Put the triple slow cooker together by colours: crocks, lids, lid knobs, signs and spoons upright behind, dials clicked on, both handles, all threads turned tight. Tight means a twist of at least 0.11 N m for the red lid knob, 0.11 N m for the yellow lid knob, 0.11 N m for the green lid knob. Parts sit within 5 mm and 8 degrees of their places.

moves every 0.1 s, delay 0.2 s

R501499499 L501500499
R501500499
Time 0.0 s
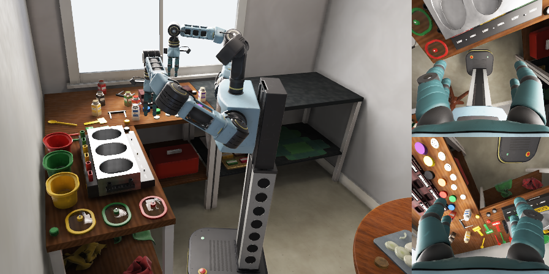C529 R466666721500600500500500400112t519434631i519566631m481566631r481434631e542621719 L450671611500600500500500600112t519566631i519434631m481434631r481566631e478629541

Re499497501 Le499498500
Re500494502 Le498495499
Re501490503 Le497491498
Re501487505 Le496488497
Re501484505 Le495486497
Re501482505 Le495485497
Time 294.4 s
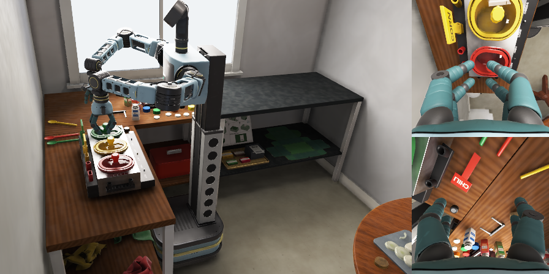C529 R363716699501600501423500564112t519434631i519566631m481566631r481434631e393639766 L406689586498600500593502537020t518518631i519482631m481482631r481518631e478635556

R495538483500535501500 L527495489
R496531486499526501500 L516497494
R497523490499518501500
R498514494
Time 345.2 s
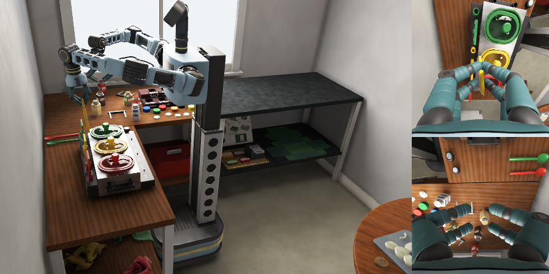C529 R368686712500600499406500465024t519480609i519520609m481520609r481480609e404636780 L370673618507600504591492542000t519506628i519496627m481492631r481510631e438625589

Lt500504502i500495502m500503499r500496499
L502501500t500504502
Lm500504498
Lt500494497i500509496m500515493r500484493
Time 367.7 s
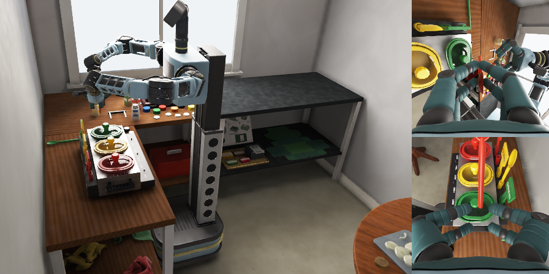C529 R378692662524573435406500465024t519480609i519520609m481520609r481480609e394648768 L384676627481571567475430567000t519504631i519491630m481489631r481511631e466631561

R491491560526500508500e511480514 L497493464481539501500e463489529
R491491566531500510500 L497493464479542503500e464487532
R491490568534500510500 L498492465479544505500e469486532
R492490567533500510500 L499492466479545508500
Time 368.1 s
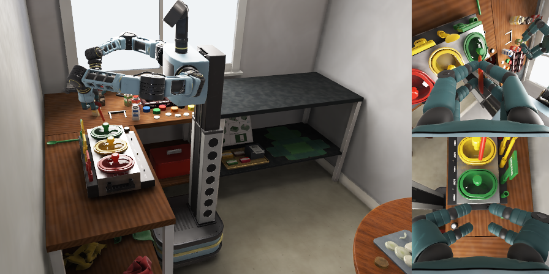C529 R374690681516588456406500465024t519480609i519520609m481520609r481480609e399642775 L383675615507584554508446584000t519504631i519491630m481489631r481511631e455629569

R492491563531500509500 L499493466480545510500
R493492556526500508500 L499493466481545512500
R494493548520500506500 L499493464483544514500
R495495536514500504500 L500493461485544516500
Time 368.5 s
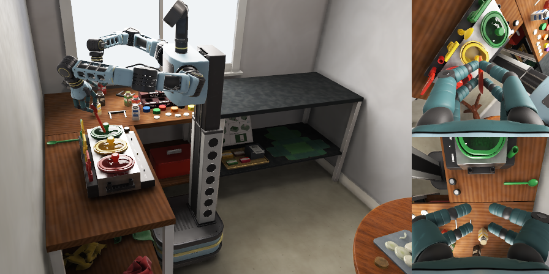C529 R370688700506598484406500465024t519480609i519520609m481520609r481480609e401639777 L383673604519593530547465581000t519504631i519491630m481489631r481511631e449626574

R497496526510500502500 L500494459487543517500
R499497515 L500497458490537515500e519495485
L500501461493529513500
L500508470496519508500
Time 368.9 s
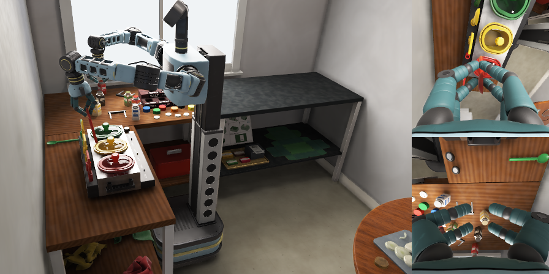C529 R368687712501600498406500465024t519480609i519520609m481520609r481480609e404638780 L383671592511599506584488552000t519504631i519491630m481489631r481511631e451623573

L501511482
L501510492
L501506498
hold
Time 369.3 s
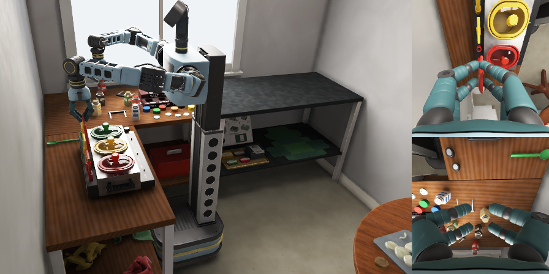C529 R368686713501600500406501465024t519480609i519520609m481520609r481480609e404638780 L383674582503600500594498534000t519504631i519491630m481489631r481511631e457623569

hold
hold
hold
R501500500
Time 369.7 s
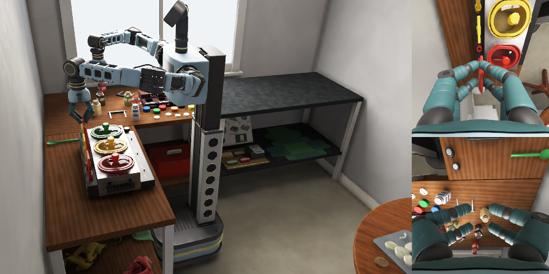C529 R368686713501600500406501465024t519480609i519520609m481520609r481480609e404638780 L383675582503600500594498533000t519504631i519491630m481489631r481511631e457624569

hold
L502499499
hold
hold
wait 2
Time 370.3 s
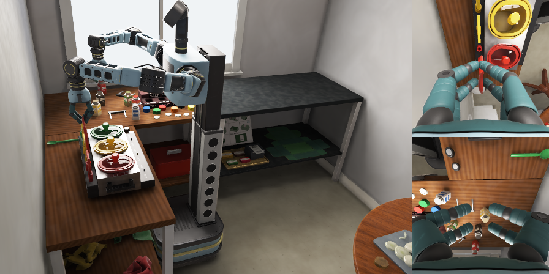C529 R368686713501600500406501465024t519480609i519520609m481520609r481480609e404638780 L383675582503600500594498533000t519504631i519491630m481489631r481511631e457624569

L500506502500500501500
L500514505500500502500
L499523508499501503500
L499529509499502503500
L499529509499502503500
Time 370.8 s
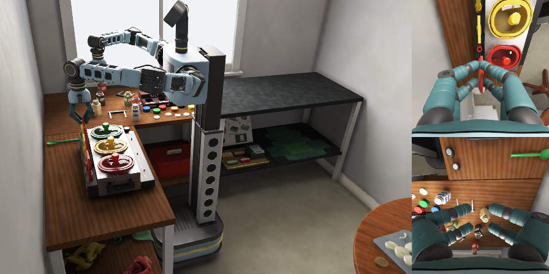C529 R368686713501600500406501465024t519480609i519520609m481520609r481480609e404638780 L383676582502600499594498533000t519504631i519491630m481489631r481511631e457625568

L499525506
L500521504
L501517502500500501500
L502515501
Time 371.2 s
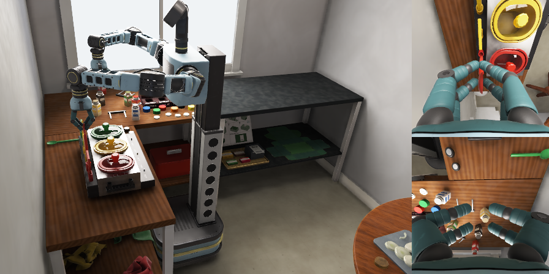C529 R368686713501600500406501465024t519480609i519520609m481520609r481480609e404638780 L382686585499600498595502532000t519504631i519491630m481489631r481511631e457628567

L502513500
hold
L501504500
hold
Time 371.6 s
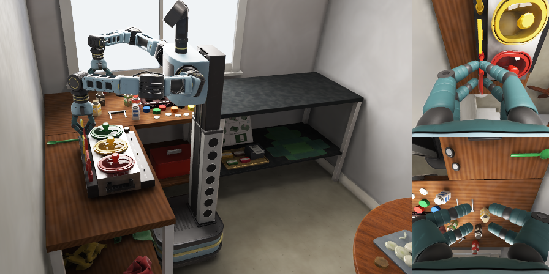C529 R368686713501600500406501465024t519480609i519520609m481520609r481480609e404638780 L382691585499600498595502532000t519504631i519491630m481489631r481511631e457630567

hold
hold
L501506500
L501512500
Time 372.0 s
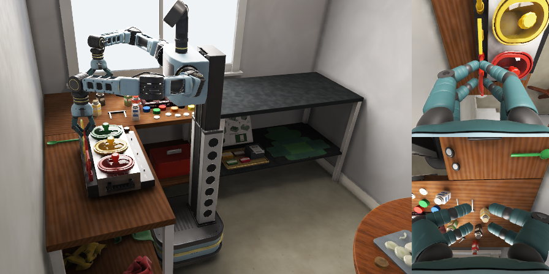C529 R368686713501600500406501465024t519480609i519520609m481520609r481480609e404638780 L382692585498600498595502532000t519504631i519491630m481489631r481511631e457630567

L501517500
L502518500e497504501
L501515500
L502512500
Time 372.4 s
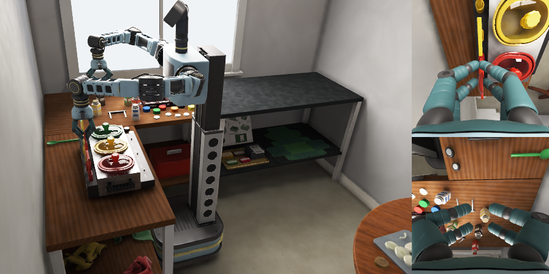C529 R368686713501600500406501465024t519480609i519520609m481520609r481480609e404638780 L381697585498600498595502532000t519504631i519491630m481489631r481511631e456632567

Li500504499
hold
hold
hold
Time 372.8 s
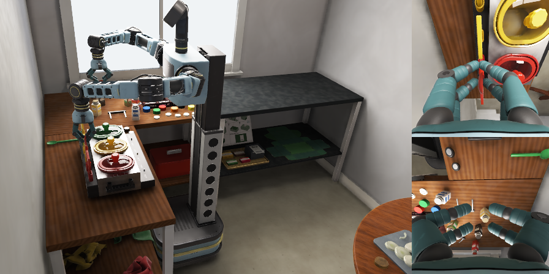C529 R368686713501600500406501465024t519480609i519520609m481520609r481480609e404638780 L382700585498600498595502532000t519504631i519491630m481489631r481511631e456632567

hold
Lt500500499i500502499m500503499r500496499
Lt500506500i500497500m500499499r500501500
Lt500513500i500491500m500494500r500506500
Lt500514501i500489501m500493500r500508501
Lm500493500r500507500
Lt500504500i500496500m500496500
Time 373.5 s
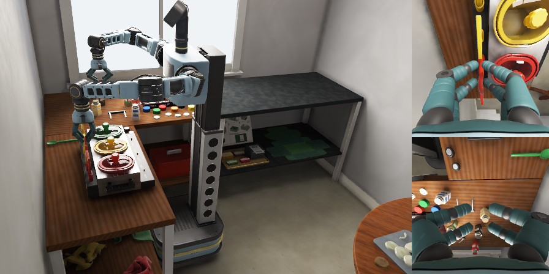C529 R368686713501600500406501465024t519480609i519520609m481520609r481480609e404638780 L382700585498600498595502532009t519512631i519487631m481486631r481513631e456632567

Lr500502500
hold
hold
hold
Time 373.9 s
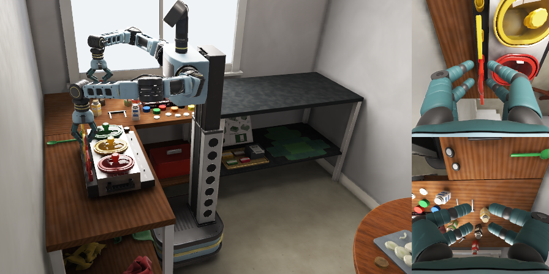C529 R368686713501600500406501465024t519480609i519520609m481520609r481480609e404638780 L382700585498600498595502532021t519519631i519481631m481481631r481519631e456632567

hold
hold
hold
hold
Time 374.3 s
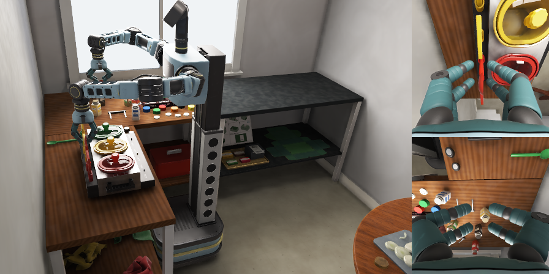C529 R368686713501600500406501465024t519480609i519520609m481520609r481480609e404638780 L382700585498600498595502532021t519519631i519481631m481481631r481519631e456632567

hold
hold
hold
hold
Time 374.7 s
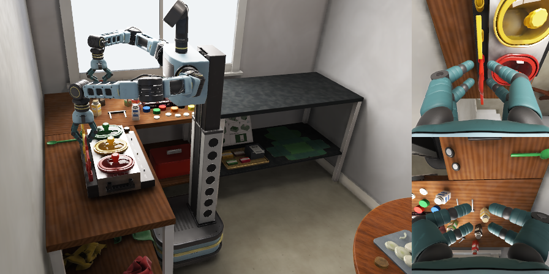C529 R368686713501600500406501465024t519480609i519520609m481520609r481480609e404638780 L382700585498600498595502532021t519519631i519481631m481481631r481519631e456632567

hold
R498502505500505501500 L501493500
R495505511500511501500 L501486500
R491508517500519500500 L502476500
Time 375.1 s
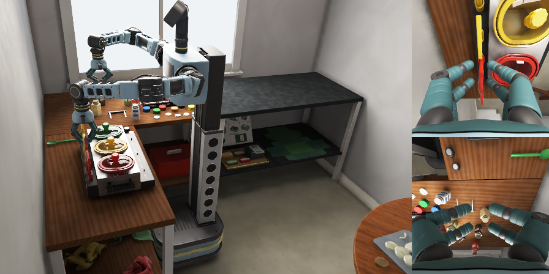C529 R368686713501600500406501465024t519480609i519520609m481520609r481480609e404638780 L382700585498600498595502532021t519519631i519481631m481481631r481519631e456632567

R488510522500527500500 L505469500
R486512525500535500500 L517467498
R485513527500541501500 L531471495
R485513527500545501500 L546480492501500499500
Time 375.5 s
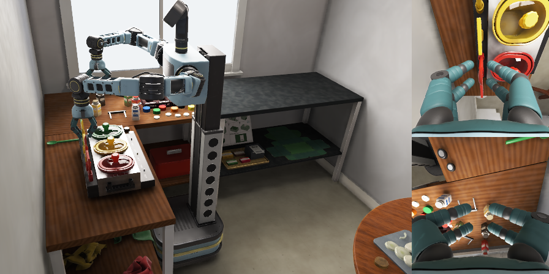C529 R363690719501600500400501492024t519480609i519520609m481520609r481480609e406640783 L383691585498600498595502532021t519519631i519481631m481481631r481519631e458629566

R485512526501547501500 L556489490
R486512524501548500500e505502504 L560496489501500498500
R486511524501548500500e503499502 L558499490501500498500
R486511524500547501500 L551500492
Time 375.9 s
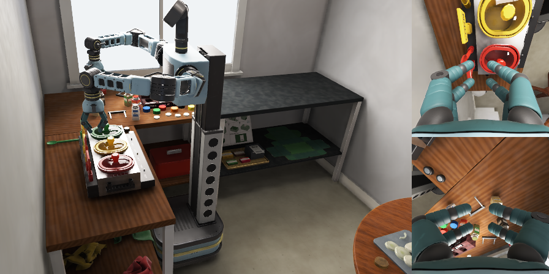C529 R358694728501600500409501542024t519480609i519520609m481520609r481480609e409642785 L399686583498600499595502532021t519519631i519481631m481481631r481519631e472629559

R486511524501547501500 L543501494501500498500
R486512524501547501500 L533501495
R485512525501547500500 L524501496
R485513526500547500500 L514500498
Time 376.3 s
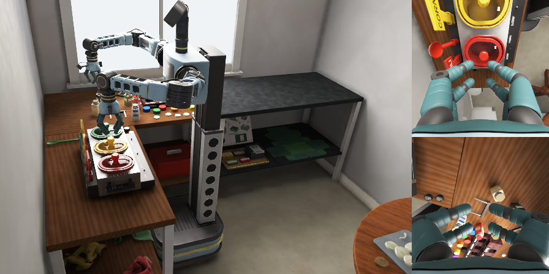C529 R353697734501600500438500578024t519480609i519520609m481520609r481480609e410642786 L412686582499600499595501532021t519519631i519481631m481481631r481519631e483631556

R484513527500546501500
R484513527500542501500
R485512526501535501500
R488510521501527500500 L502500500
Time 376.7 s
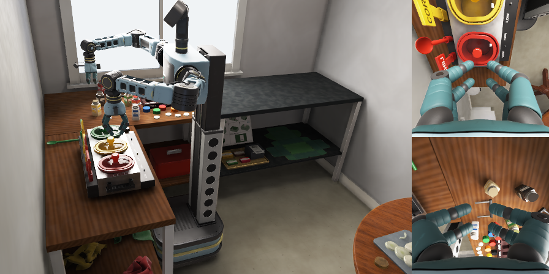C529 R347702743501600500491500600024t519480609i519520609m481520609r481480609e410643786 L416686581500600500595500532021t519519631i519481631m481481631r481519631e488633555

R491507516501519501500
R496504510
hold
hold
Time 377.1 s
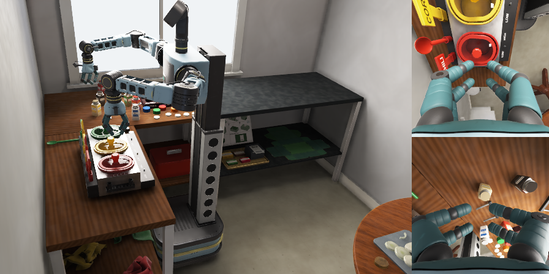C529 R343705749501600500515500599024t519480609i519520609m481520609r481480609e410644786 L417686581500600500595500532021t519519631i519481631m481481631r481519631e488633555

R501499500500500500500
hold
hold
hold
B500501503
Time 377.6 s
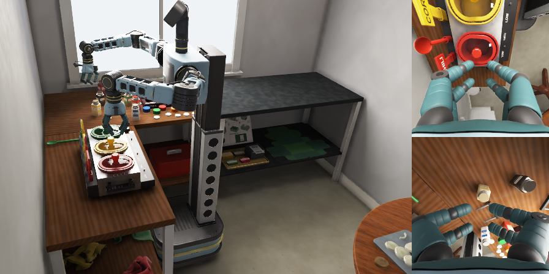C529 R343705750500600500517500598024t519480609i519520609m481520609r481480609e410644786 L417686581500600500595500532021t519519631i519481631m481481631r481519631e488633555

B499502513
B497504527
B496506542
B495509554
